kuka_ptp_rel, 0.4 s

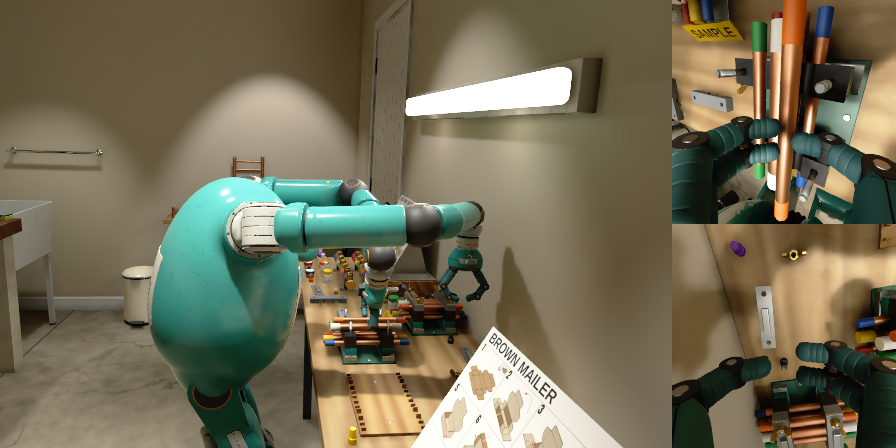R joints 97 43 -78 69 96 -88 -119, 567 -140 163, -1 -1 -100, -97 26 1, 20, tips 0 -19 129, 12 18 131, -12 18 131. L joints 112 1 -95 79 -79 96 0, 331 -77 101, 7 48 -88, -12 -87 -48, 9, tips 0 15 130, 12 -11 131, -12 -11 131. Torso joints 476. Base. Camera -98 -1307 607, 25 95 -19, 97 -25 3

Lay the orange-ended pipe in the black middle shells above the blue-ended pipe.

R: GRIP(19.7)
L: PTP_REL {A1 -1.20, A2 -1.04, A3 -1.18, A4 -0.35, A5 -1.08, A6 -1.07, A7 0.12}
L: GRIP(0.0)
